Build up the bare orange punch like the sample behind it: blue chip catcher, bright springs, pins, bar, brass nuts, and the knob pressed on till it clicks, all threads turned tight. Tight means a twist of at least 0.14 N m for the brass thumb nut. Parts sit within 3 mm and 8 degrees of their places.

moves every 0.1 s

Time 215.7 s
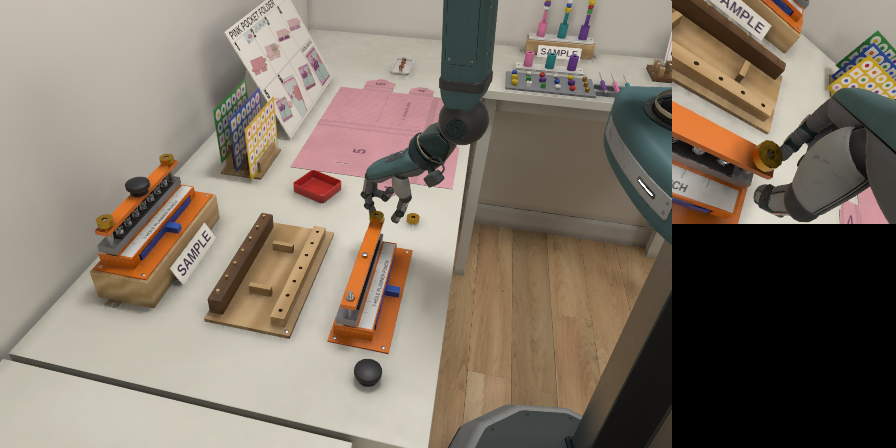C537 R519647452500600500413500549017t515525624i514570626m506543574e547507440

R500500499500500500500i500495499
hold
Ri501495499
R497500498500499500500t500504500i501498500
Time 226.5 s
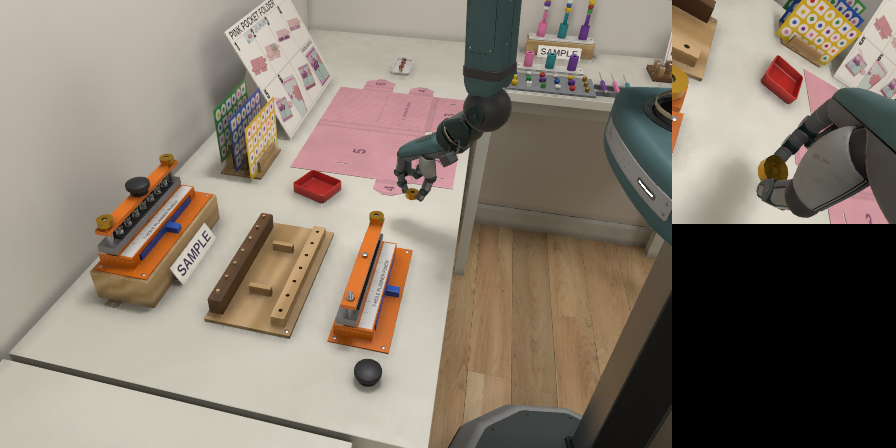C537 R533646470500600501425499566009t515531624i516565625m507544567e557506453

R478479452499485499500
R475490448499484499500m500500497
R474497446499483500500
R474500444500483501500
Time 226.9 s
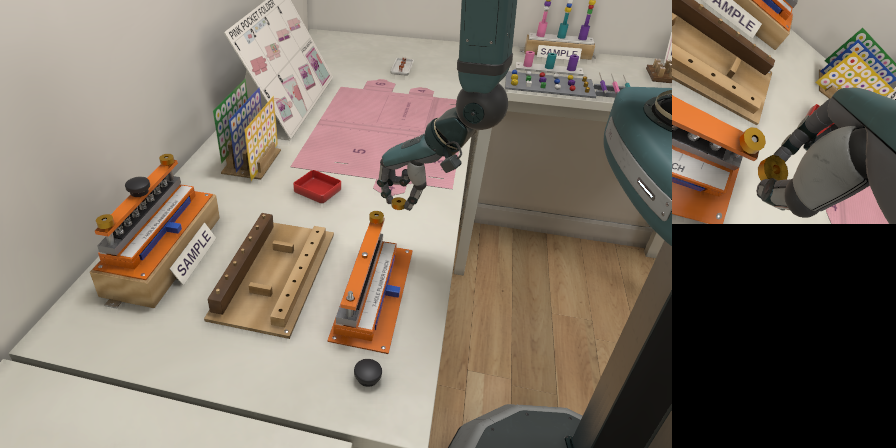C537 R524641449501600500412500548009t515531624i516565625m507544564e551500438

R474500443500483501500m500501499
R474500443499483500500
R473500444499483500500
R473501443499483500500
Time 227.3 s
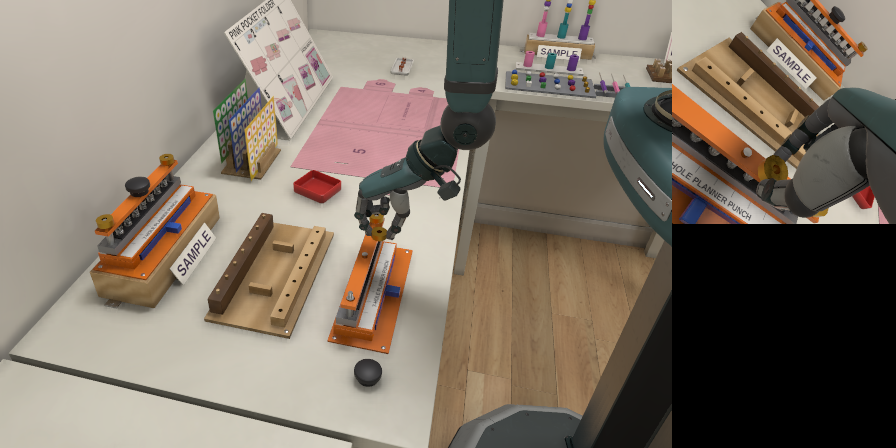C537 R514640427500600500403500525010t515531624i516565625m507545563e545500423

R474501443499484500500
R476501447499485501500
R481502458500489501500
R487504470499493500500
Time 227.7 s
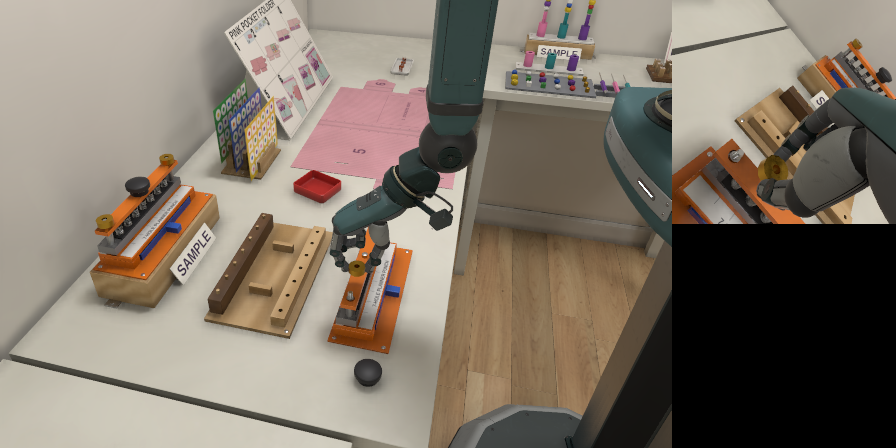C537 R505641407500600501400500505010t515531624i516565625m507545563e542500409

R493503483499496500500
R497501491
hold
hold
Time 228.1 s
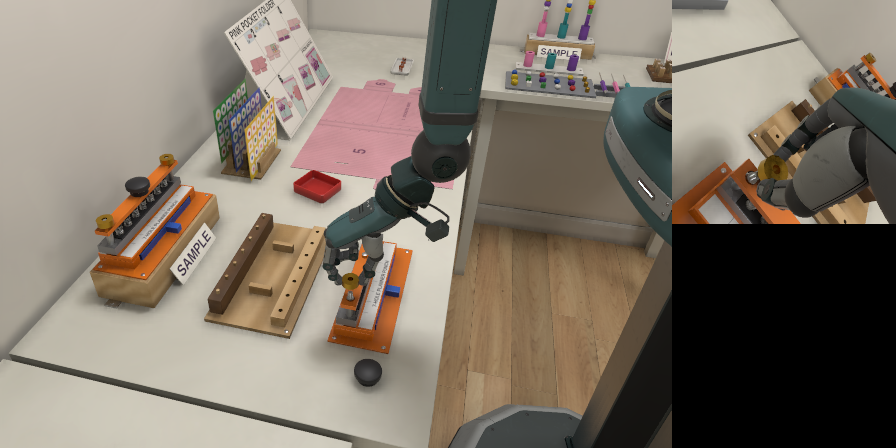C537 R503642402500600500400500501010t515531624i516565625m507545563e541501406

hold
R500501499
R500503498500499500500
R500504498
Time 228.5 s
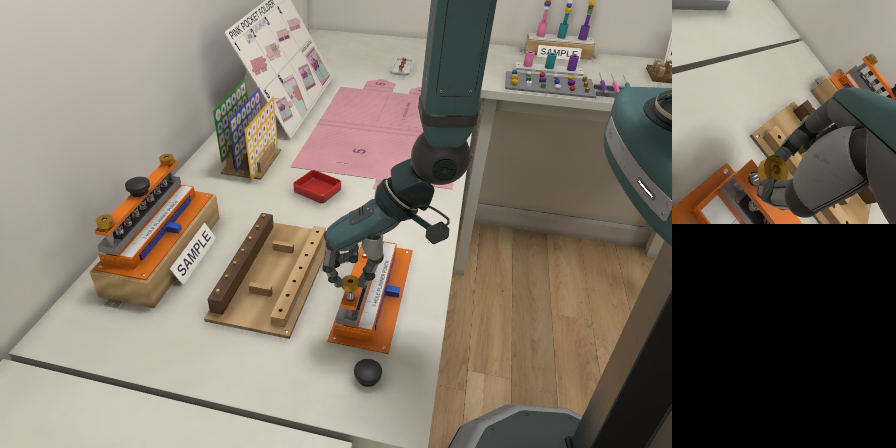C537 R503642402500600500400500500010t515531624i516565625m507545563e541502405

R500505498
R500505499
R500505500
R500505500
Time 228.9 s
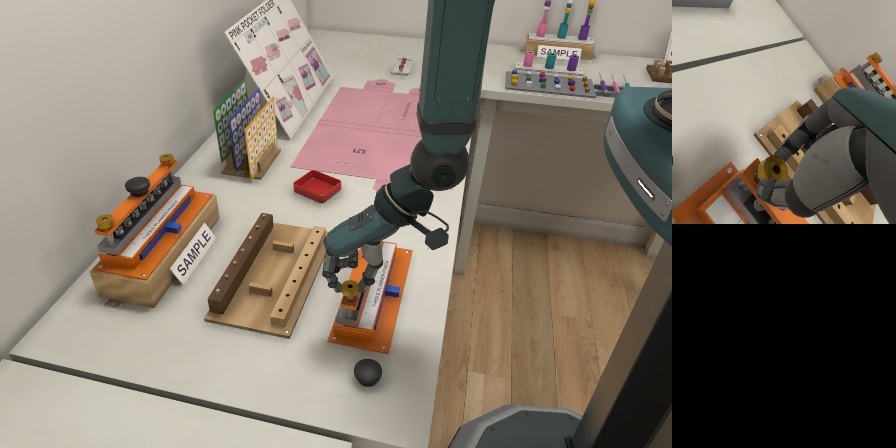C537 R503645401500600500400500500010t515531624i516565625m507545563e540504405

R500506500
R500505500
R500503500
hold
hold
R500500500
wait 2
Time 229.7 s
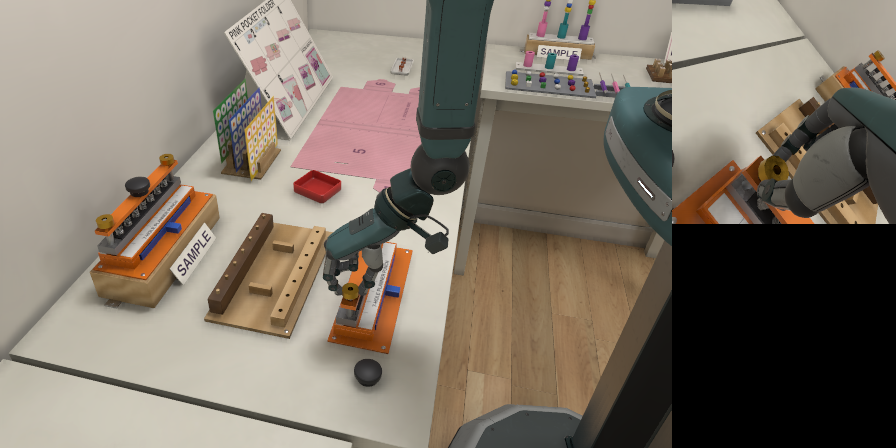C537 R503646401500600500400500500010t515530624i516566625m507545563e539505405

hold
R500500500
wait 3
Rt502510497i501491497
Rt501504499i500496499
R500501500t500499500i500501500
Rt500497500i500503500
Rt500498500
Ri500501500
Rt500497500m500500502
R495499499i500499500m500499506
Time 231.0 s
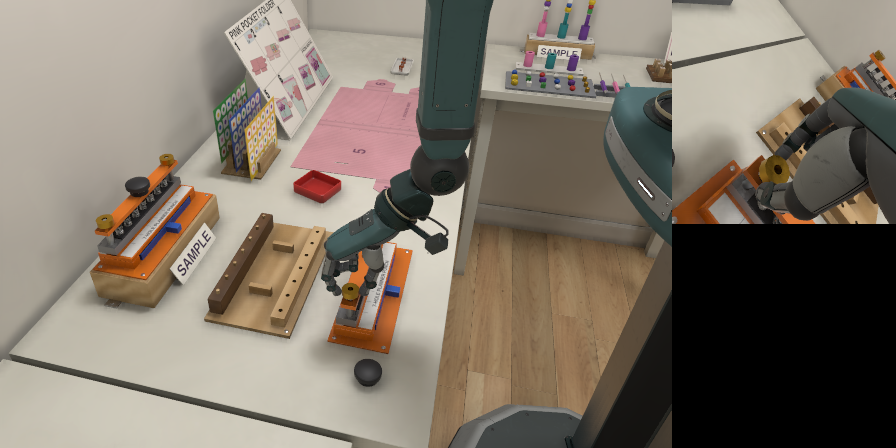C537 R503646401500600500400500500014t515527624i516568625m507545563e539506405

R490499498500499500500i499500500
R488499492500497500500m499500506
R490500484500496500500t501502500m499500505
R505500484500496501500t502506500m500500502
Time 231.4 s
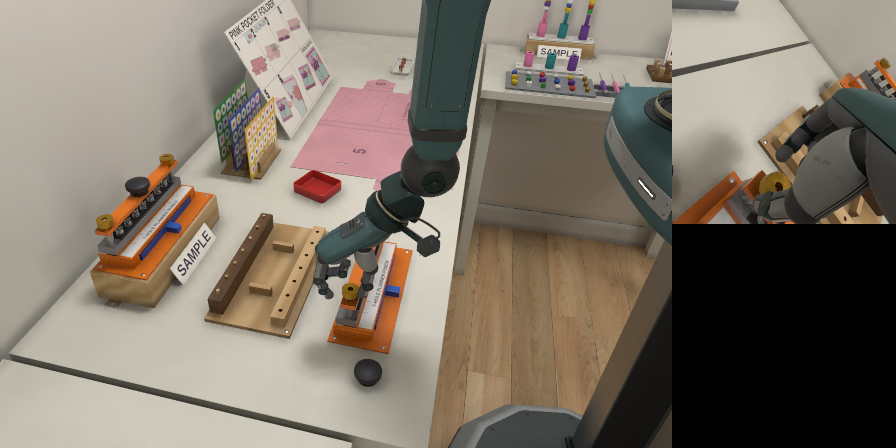C537 R499646398501600500400501497023t514519625i515569625m506544571e538506403

R525500492t502508499m500500502
R526500506500501500500
R511500517500505500500t500501500m500500502
R501500523500506500500t500499500m500500502
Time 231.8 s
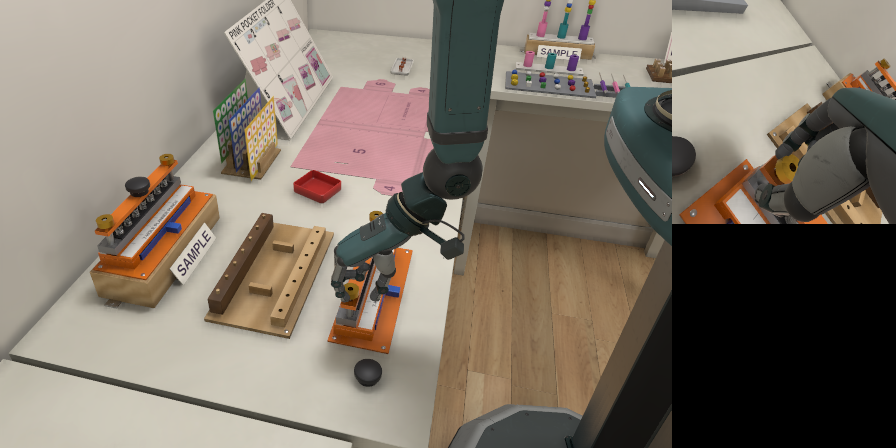C537 R506646398499600500400499498017t515526624i516573626m506544572e539505403

R502501526500507499500i499495500
R491501521500505499500i500491499
R474500509i501490499
R474500494500498500500i500497499
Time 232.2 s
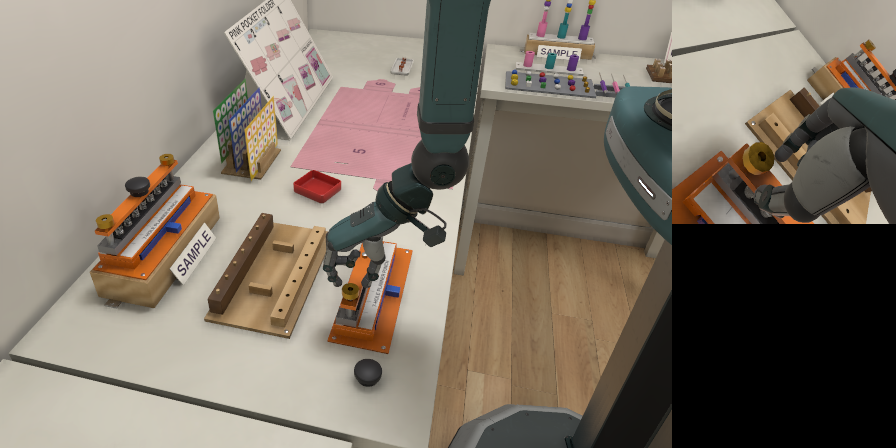C537 R501646406500600500400500504016t515525624i515568625m506543574e539506408

R488500484500496500500i500501500
R498500479500494500500
R499500476500494501500t509505500
R510500481500496501500t512509500
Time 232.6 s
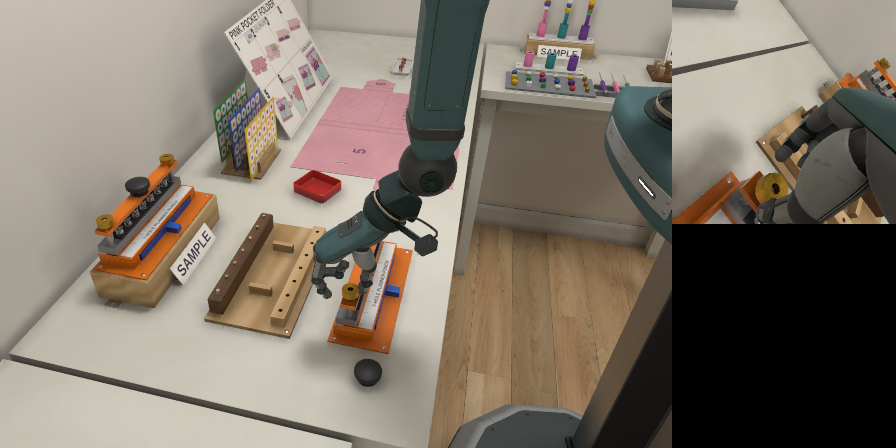C537 R499646398500600501400500497026t510515625i515568625m506544574e538506403

R526500492t510513499
R526500507499502500500t503506499
R512500517500505500500t498500500
R502501522500506500500
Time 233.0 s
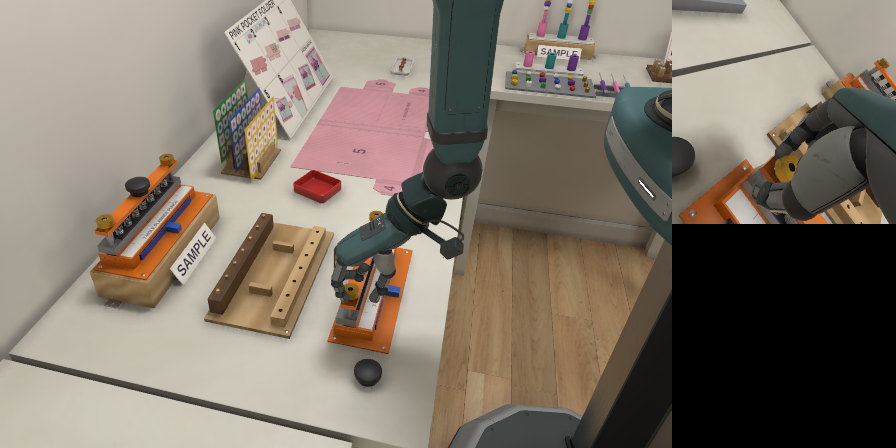C537 R506646399499600500400499498016t518527624i517573626m506544574e539505403

R501501526500507499500
R491501521i499491499
R474500510t499499500i499490499
R474500494500498500500i499497500
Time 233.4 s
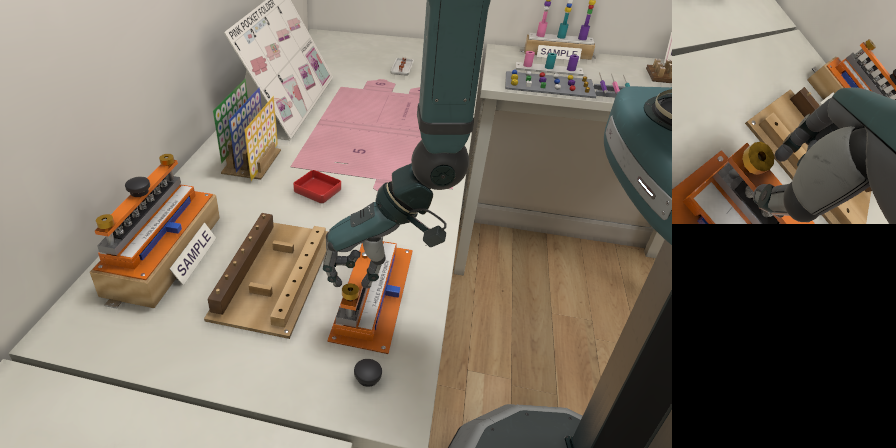C537 R501646406500600500400500504016t516525624i515568625m506544574e538506408

R488500483500496500500
R498500478500494500500i500501500
R500500476500494501500t509505500
R510500482500496501500t512510500
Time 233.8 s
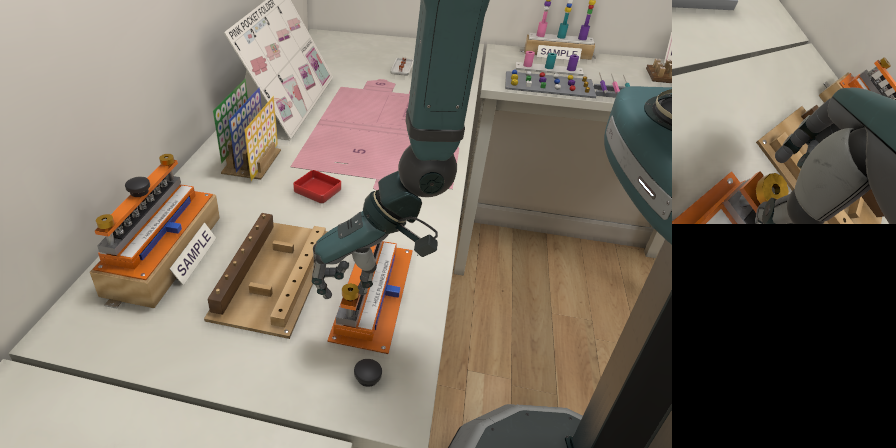C537 R499646398500600500400500497025t510515625i515568625m506544574e538506403

R526500492t509513499
R526500506500502500500t502506499
R512500517500504500500t498500500
R502501522500506500500
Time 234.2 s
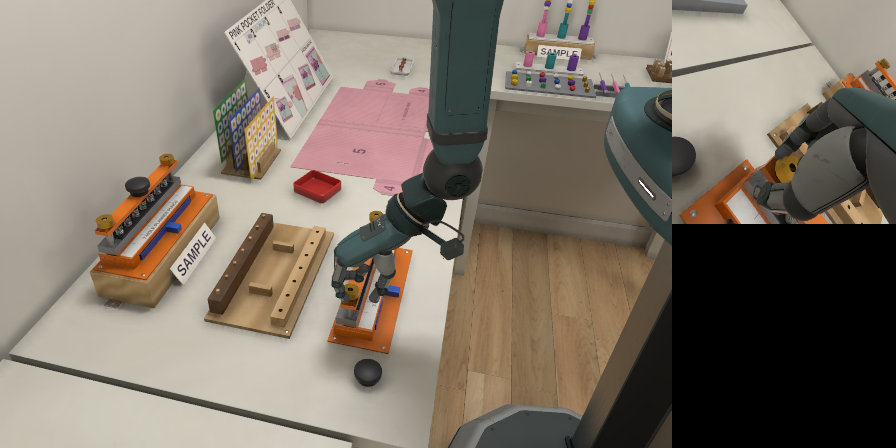C537 R506646398499600500400499497016t517527624i516573626m506544574e539506403

R501501526500507499500
R491501522500505499500i499491499
R474500510i500490499
R474500494500499500500i500497500
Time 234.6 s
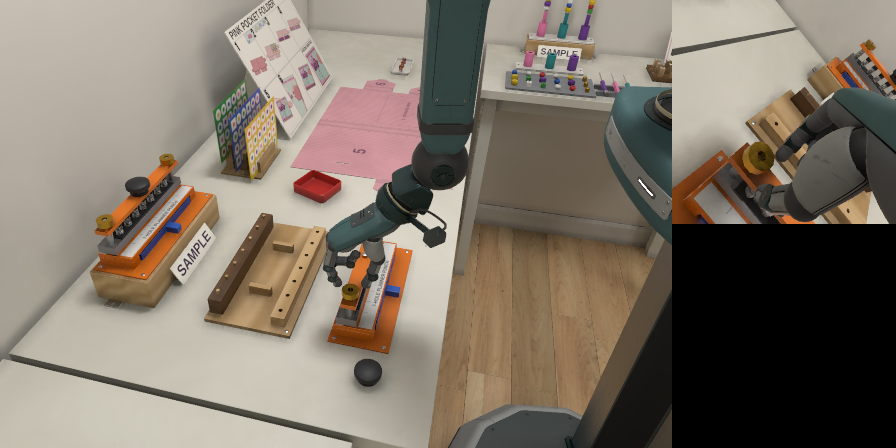C537 R501646406500600500400500504015t515525624i515568625m506544574e538506408

R488500483500496500500
R498500478500494500500i500501500
R500500476500494500500t509504500
R510500482500496501500t512509500i500501500
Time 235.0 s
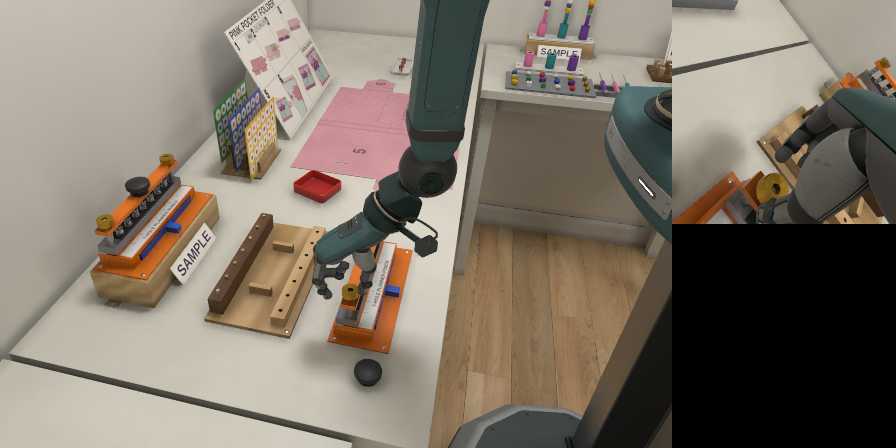C537 R499646398501600500400501497025t510516625i515568625m506544574e538506403

R526500492t509513499
R526500506500502500500t503506499
R512500517500505500500t499500500
R501501522500506500500t497498500
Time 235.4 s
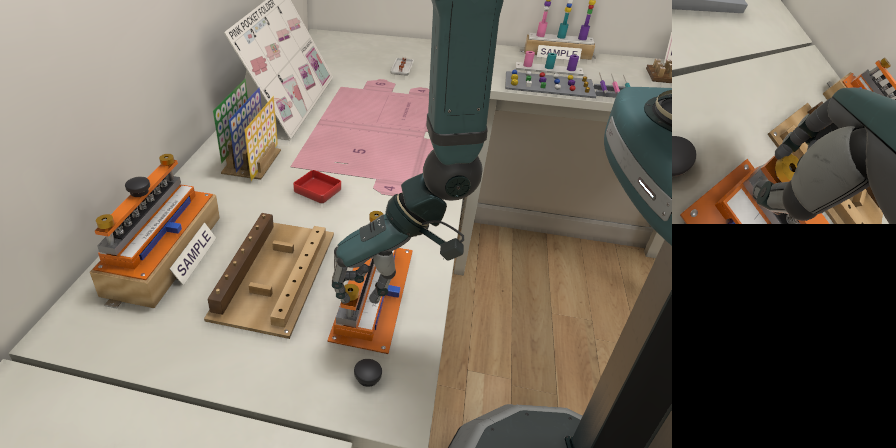C537 R506646398499600500400499498016t518527624i516573626m506544574e538506403

R502501526500507499500
R505501522500505499500i499491498
R504500511i500490498
R501500502i500496499
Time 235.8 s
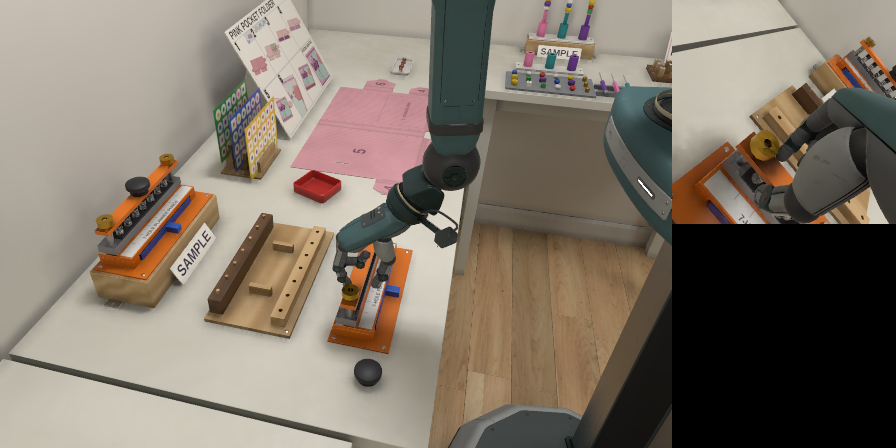C537 R507646406500600500400500504016t515525624i515568625m506544574e538506408

Ri500500501
hold
hold
R481499500
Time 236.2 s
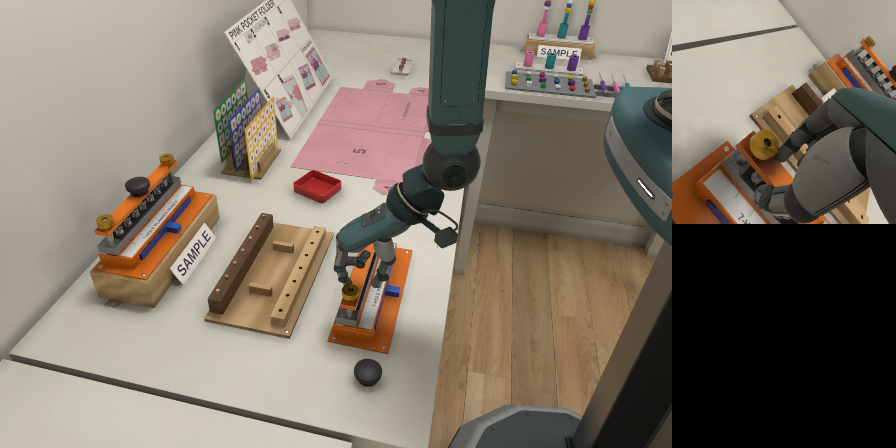C537 R507647406500600500400500504016t515525624i515569626m506544574e539506408

R466499499
R473500491500497500500
R491500481500495500500
R499499475500494500500
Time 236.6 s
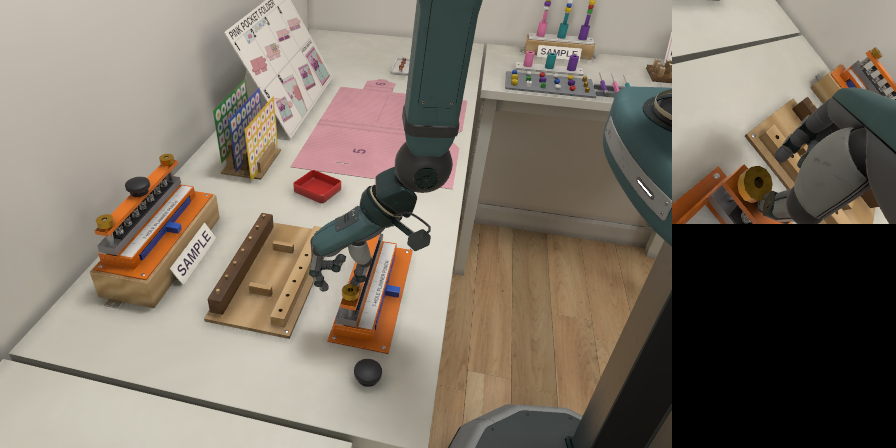C537 R498646403500600500400500501020t506521624i515569626m506544574e538506406

R502500474500494500500t510504501
R515500482t516511501
R530500495t512514500
R526500510500503501500t503505500
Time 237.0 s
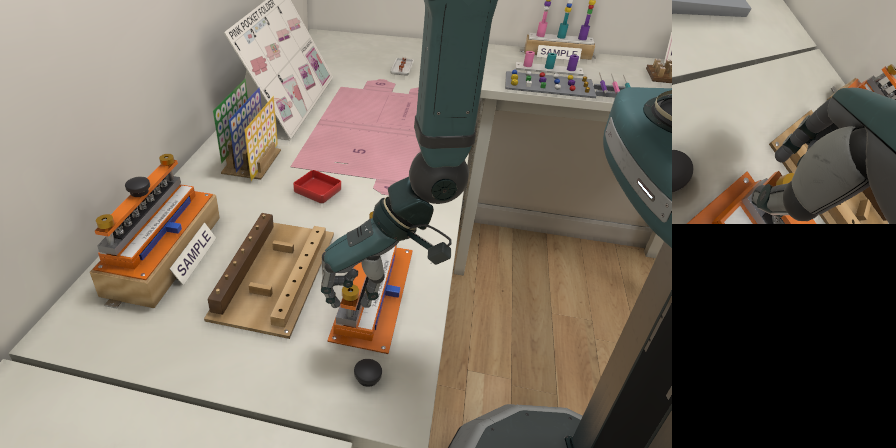C537 R504646396500600500400500495016t518525625i515569626m506544574e539506401

R510500520500505501500t498500500
R502501524500507500500t496498500
R500501528500507499500i499495499
R486501522500505499500i499489498
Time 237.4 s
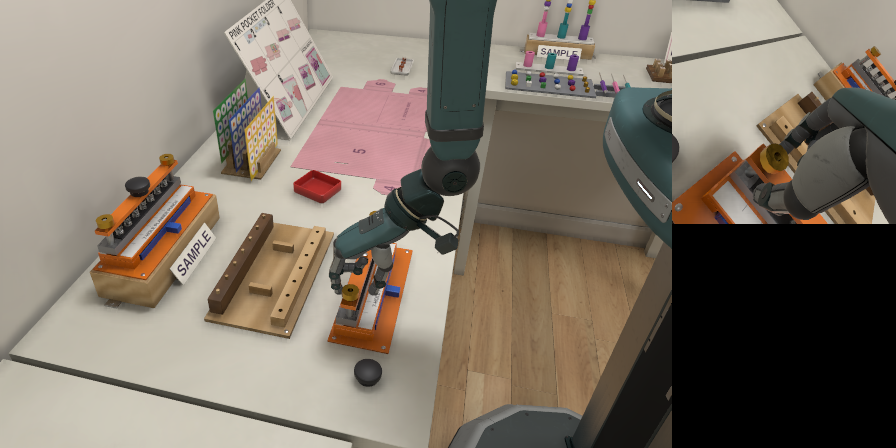C537 R506646404499600500400499503019t516526625i515576627m506544574e538506407

R470500508i500490498
R474500491500498499500i500498499
R490500480500495500500i500501500
R499499476500494501500
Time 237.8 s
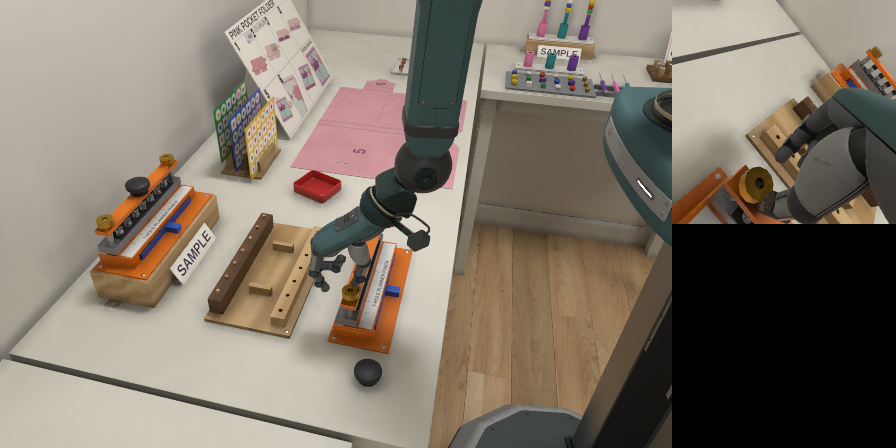C537 R498646403500600500400500501020t506521624i515568625m506544574e538506406

R502500475500494500500t511505500
R515500482500496500500t516510500
R529500494t512513498
R526500510500502500500t503505499
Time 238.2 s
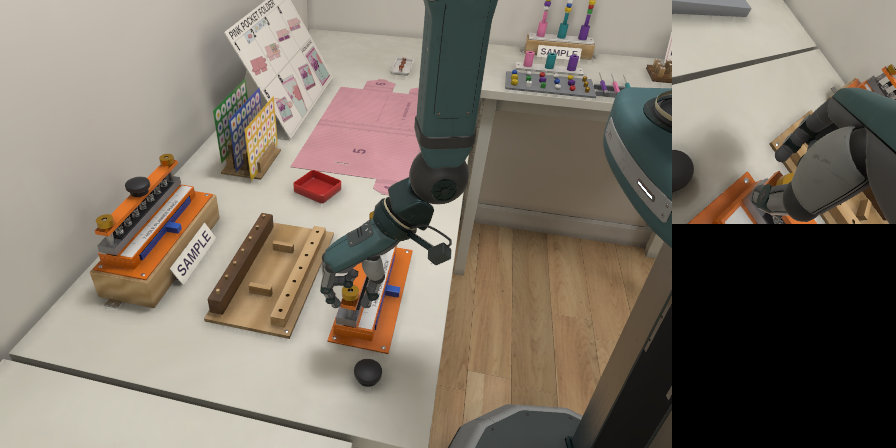C537 R504647396500600500400500495016t518525624i515568625m506544574e539506401

R511500520500505500500t498500500
R501501524500507500500t496498500
R499501528500507500500i498496500
R486501523500505499500t498499500i498490499
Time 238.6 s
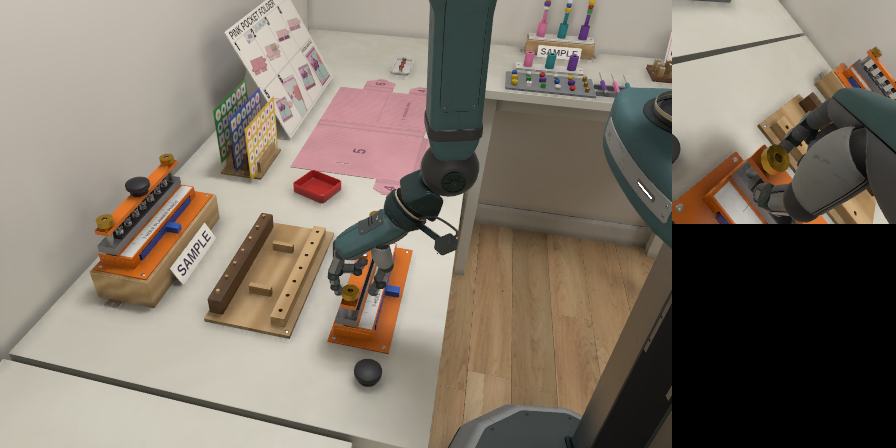C537 R506647404500600500400500503019t516525624i515576626m506544574e538506407

R470500509i499490499
R474500491500498500500i499497499
R490500480500495500500i500501500
R499500476500494501500
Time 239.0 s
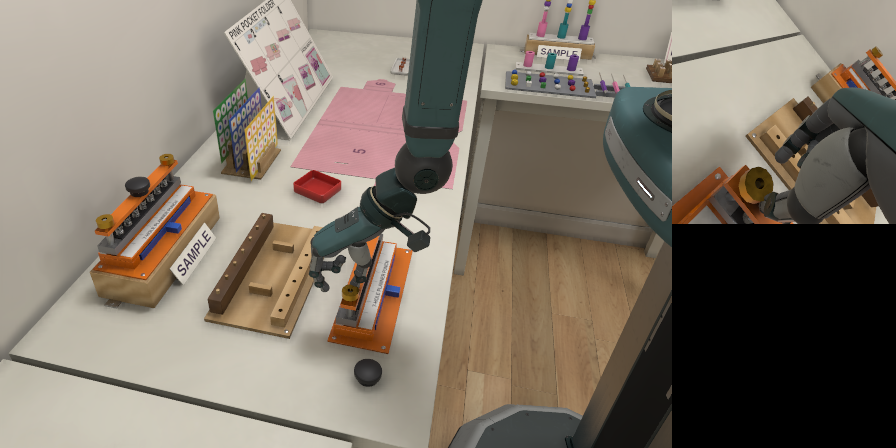C537 R498647403501600500400501501020t506521624i515568625m506544574e538506406

R502500475500494501500t511504501
R515500482500496501500t516510501
R529500494t512514499
R526500510500502500500t503505499
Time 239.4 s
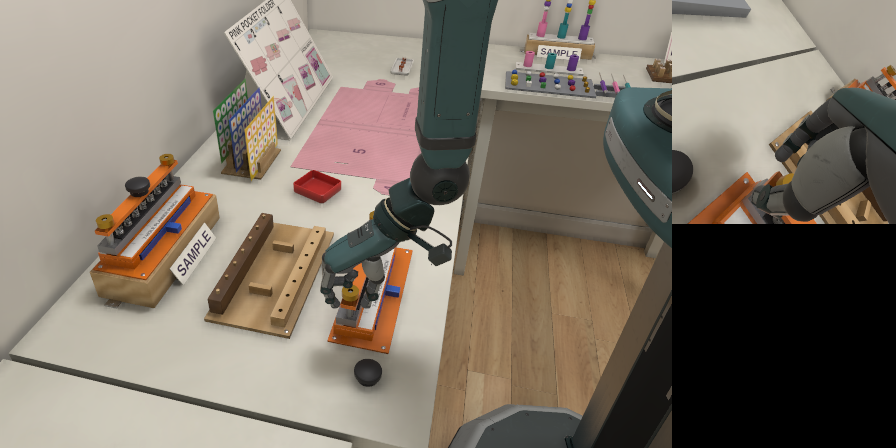C537 R504647396500600500400500495016t518525625i515569625m506544574e538506401

R511500520500505500500t498500500
R501501524500507499500t496498500
R500501527500508499500i499494499
R486501522i499489499
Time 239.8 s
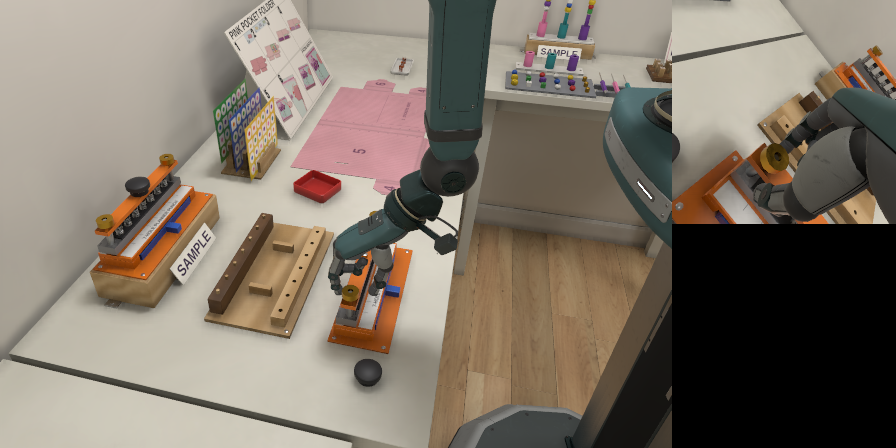C537 R506647404500600500400500503019t516525624i515576626m506544574e538506407

R470500508i500489498
R474500491500498500500i500497499
R490500480500495500500i500501500
R499499476500494500500
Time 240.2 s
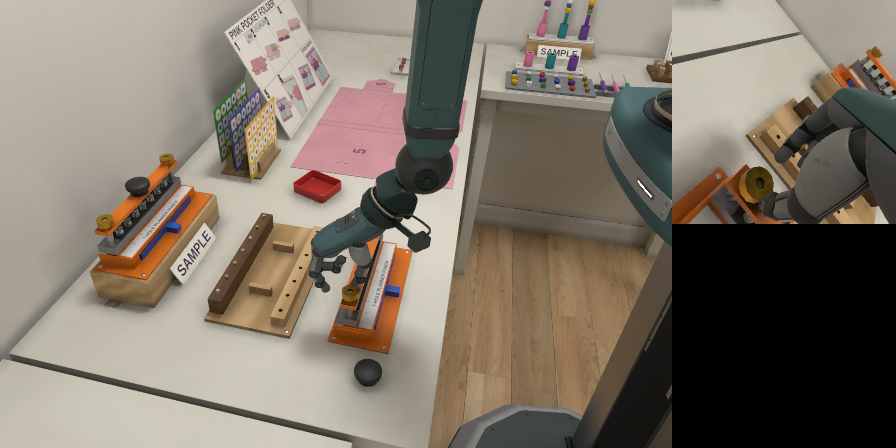C537 R498647403500600500400500501019t506521624i515567625m506544574e538507406

R501500475500494500500t511505501
R515500482500496501500t515510500
R530500494t511513499
R526500510500502500500t503505499
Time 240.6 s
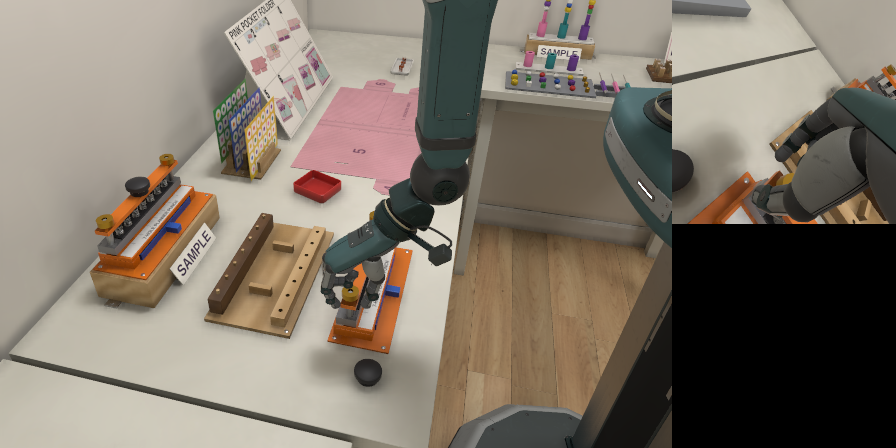C537 R504647396500600500400500495016t518525624i515568625m506544574e538506401

R510500520500505500500t498500500
R501501524500507500500t496498500
R503501528500508499500
R506501522i498490499
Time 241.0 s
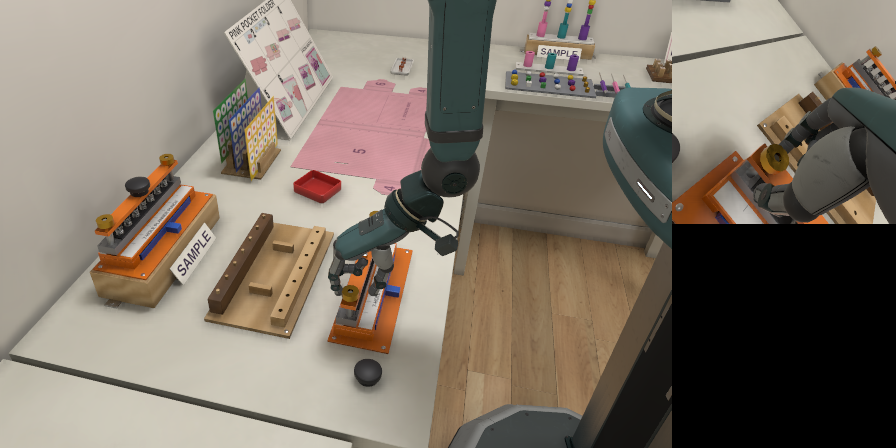C537 R506647404499600500400499503020t516525624i515576626m506544574e538506407

R504500510i499489499
R500500501i500496499
Ri501500500
hold
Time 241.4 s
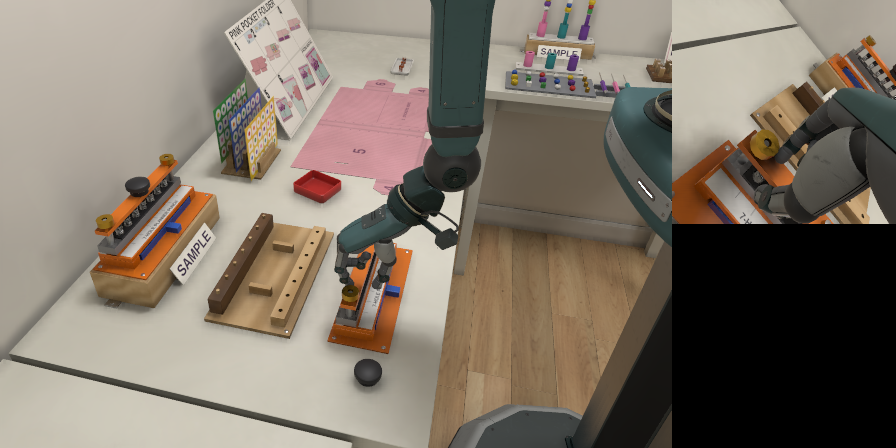C537 R507647406500600500400500505015t515525624i515567625m506544574e538506408

Ri500502500
R490500500
R471501500
R468501495500498500500
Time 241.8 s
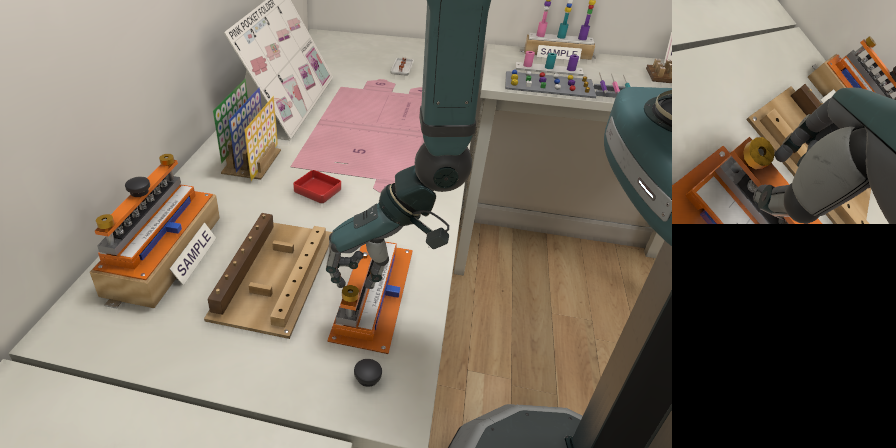C537 R502647406500600500400500505016t515525624i515569625m506544574e538507408

R483501485500496500500
R497500477500495500500
R499500473500494501500
R507500477500495501500t514507501
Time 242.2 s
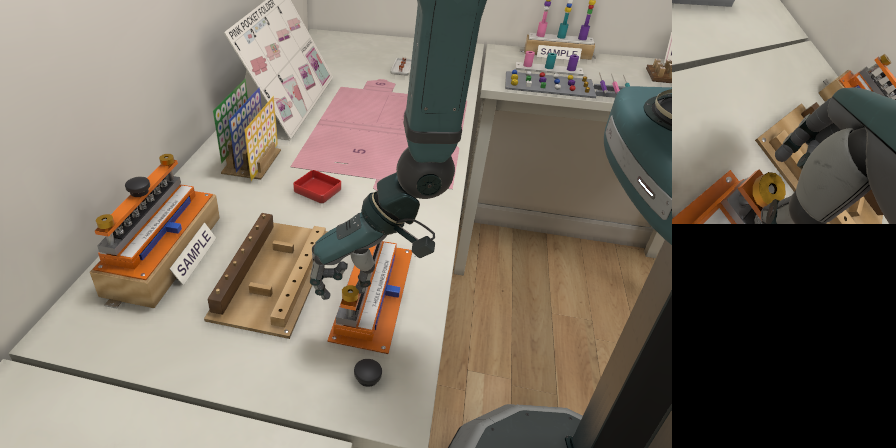C537 R499647399501600500400501497027t504514624i515569625m506544574e538507403

R524500487t516513500
R530500503500501500500t509510499
R518500516500504500500t500502500
R505500523500506500500t497499500
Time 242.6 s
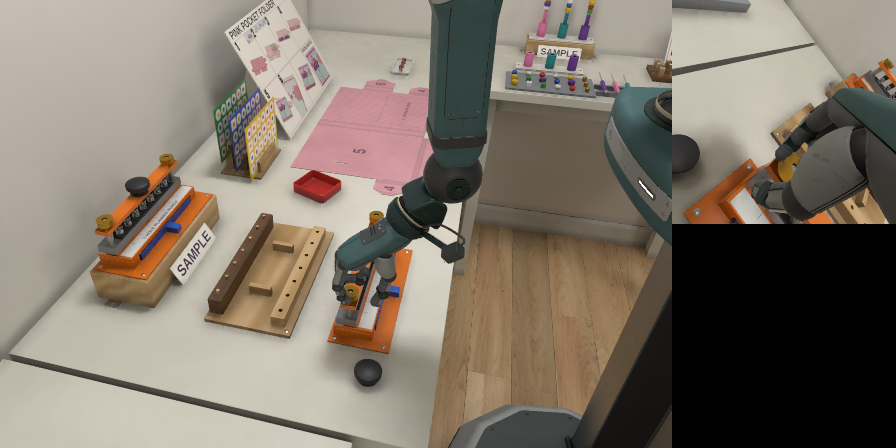C537 R507647398499600500400499497015t519527624i517571625m506544574e538507403

R502501526500507499500t496498500
R494501527500507499500i498494499
R476501521t499499500i498488499
R470500503500500500500i499492499
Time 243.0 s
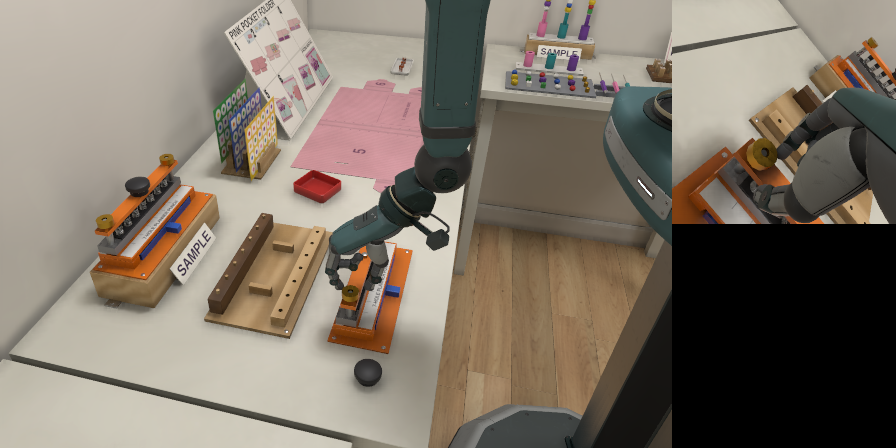C537 R502647406500600500400500504016t515525624i516569625m506544574e538507408

R482500484500496500500i499498500
R496500477500494500500i499501500
R498500476500494501500t507504500
R507500478500495501500t514507501
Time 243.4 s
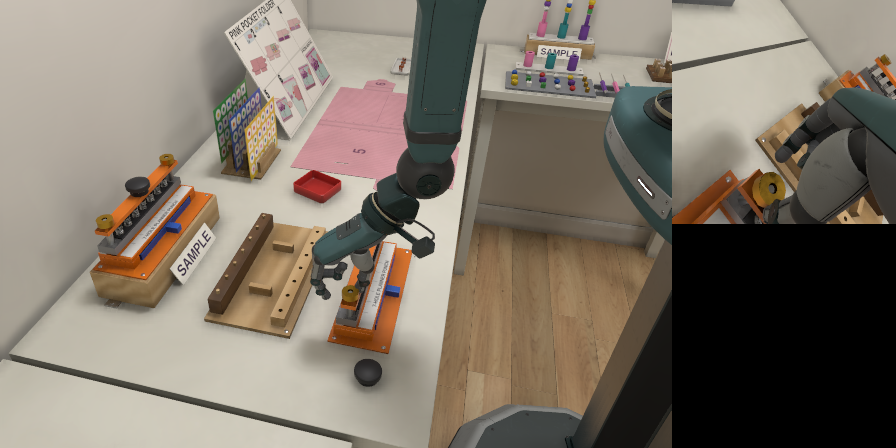C537 R498648400500600500400500497024t500516623i515568625m506544574e537507404

R525499485t520512501
R530499500500501500500t516514499
R518500517499504500500t502503499
R502501523500506500500t497498500
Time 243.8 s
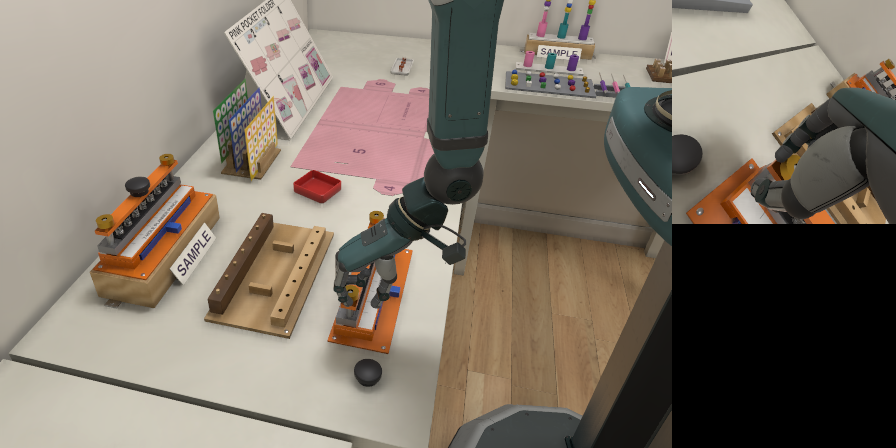C537 R507647398500600500400500497013t520528624i517568625m506544574e538507402

R493501521500506499500i498501500
R493500522500505499500t497498501
R495500522500504500500i495505501
Ri494502500
